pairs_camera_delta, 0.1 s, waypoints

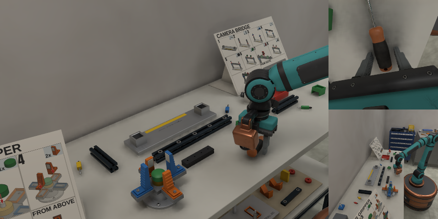R 304 126 996, 9 88 47, 78 23 -58, 50. Camera 620, -9 -88 -47

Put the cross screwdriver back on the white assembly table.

position x=+0 y=+0 z=+0 rotation rx=-0.4 ry=-0.2 rz=-0.1 grip=-1
